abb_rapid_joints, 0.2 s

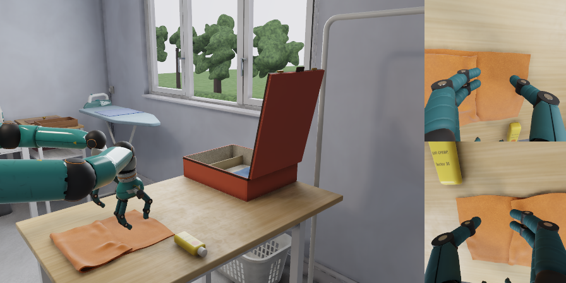R joints 83 32 -69 64 -105 81 48, 593 -95 96, 13 0 -99, -99 -1 -13, 50, tips 0 -34 146, 12 33 147, -12 33 147. L joints 82 34 -66 65 -107 82 47, 599 118 97, 14 1 -99, 99 0 14, 50, tips 0 34 145, 12 -33 147, -12 -33 146. Torso joints 480. Base. Camera 97 -1058 624, 63 74 -25, 76 -65 -1
T_ROB_R: MoveAbsJ [83.4,31.7,-68.6,64.2,-105.4,81.4,48.3], vmax, fine, tool0;
T_ROB_R: g_MoveTo 50.1;
T_ROB_R: Set_thumb [0.0,-33.9,145.7];
T_ROB_R: Set_index [11.5,33.2,146.8];
T_ROB_R: Set_middle [-11.5,33.4,146.5];
T_ROB_L: MoveAbsJ [81.8,33.7,-66.4,64.5,-107.0,82.1,46.6], vmax, fine, tool0;
T_ROB_L: g_MoveTo 50.3;
T_ROB_L: Set_thumb [0.0,34.3,145.5];
T_ROB_L: Set_index [11.5,-32.9,146.5];
T_ROB_L: Set_middle [-11.5,-33.3,146.5];
Set_torso [480.4];
Set_base [0.0,0.0,0.0];

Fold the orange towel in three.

T_ROB_R: MoveAbsJ [86.9,35.2,-67.2,69.9,-105.6,83.6,51.4], vmax, fine, tool0;
T_ROB_R: g_MoveTo 50.3;
T_ROB_R: Set_thumb [0.0,-34.0,145.6];
T_ROB_R: Set_index [11.5,33.5,146.5];
T_ROB_R: Set_middle [-11.5,33.8,146.3];
T_ROB_L: MoveAbsJ [85.2,37.2,-65.0,70.6,-107.2,84.4,49.8], vmax, fine, tool0;
T_ROB_L: g_MoveTo 50.8;
T_ROB_L: Set_thumb [0.0,34.4,145.5];
T_ROB_L: Set_index [11.5,-33.0,146.5];
T_ROB_L: Set_middle [-11.5,-33.9,146.7];
Set_torso [467.0];
Set_base [0.1,-0.1,0.0];
